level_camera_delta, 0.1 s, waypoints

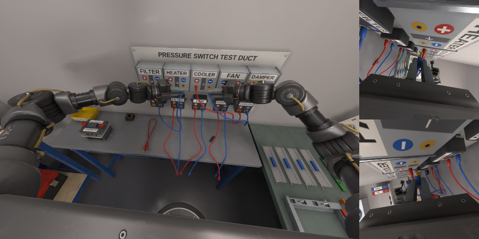R 155 358 489, -77 38 52, 42 91 -4, 12. L 7 359 504, 90 22 37, 25 -97 -3, 12. Base. Head 6 49. Camera 1531, 0 75 66, 100 0 0

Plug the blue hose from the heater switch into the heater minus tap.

R504500519500500500488 L500500499500500500488 B500500500 E497499
